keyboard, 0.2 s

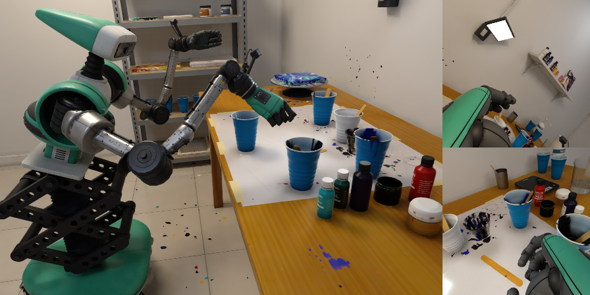R 169 323 925, 39 78 49, 70 9 -71, 19, tips 17 23 106, 17 71 107, 6 43 74, -10 40 66, -21 40 60. L -73 118 1360, 22 2 -98, -95 25 -21, 96, tips 15 12 123, 21 -106 124, 4 -106 125, -13 -107 122, -28 -104 102. Camera 457, -2 41 91, 100 5 0

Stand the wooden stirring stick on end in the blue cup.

R> d24 f28 w7 k8 e6 j9 x1
